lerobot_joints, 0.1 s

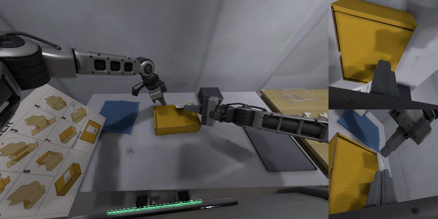R joints 44 71 -79 118 8 3 -14, 427 -139 169, 55 77 -32, 50 0 86, 0. L joints 94 11 -114 75 112 -51 146, 491 -39 142, 0 -34 -94, 100 1 0, 0. Torso joints 444. Base. Head -5 50. Camera 116 -7 544, 63 -6 -77, -9 -100 0
{"right_j1.pos": 44.4, "right_j2.pos": 70.6, "right_j3.pos": -79.2, "right_j4.pos": 118.2, "right_j5.pos": 7.8, "right_j6.pos": 3.4, "right_j7.pos": -14.2, "right_grip.pos": 0, "left_j1.pos": 93.6, "left_j2.pos": 10.8, "left_j3.pos": -114.1, "left_j4.pos": 75.0, "left_j5.pos": 112.2, "left_j6.pos": -51.4, "left_j7.pos": 145.8, "left_grip.pos": 0, "t1.pos": 444.0, "forward.pos": 0.0, "left.pos": 0.0, "turn_left.pos": 0.0, "pan.pos": -5.3, "tilt.pos": 50.4}

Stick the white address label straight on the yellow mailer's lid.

{"right_j1.pos": 43.0, "right_j2.pos": 69.1, "right_j3.pos": -78.1, "right_j4.pos": 118.6, "right_j5.pos": 7.6, "right_j6.pos": 1.5, "right_j7.pos": -14.9, "right_grip.pos": 0, "left_j1.pos": 93.7, "left_j2.pos": 10.5, "left_j3.pos": -114.2, "left_j4.pos": 75.0, "left_j5.pos": 112.1, "left_j6.pos": -51.2, "left_j7.pos": 146.5, "left_grip.pos": 0, "t1.pos": 444.1, "forward.pos": 0.0, "left.pos": -0.1, "turn_left.pos": 0.0, "pan.pos": -5.2, "tilt.pos": 50.3}
